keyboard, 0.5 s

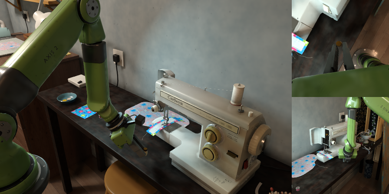R -8 537 614, 57 82 -4, -7 0 -100, 14. Camera 577, 0 46 89, 100 0 0

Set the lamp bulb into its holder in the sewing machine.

> a14 r65 w32 i1 e15 j8 x2
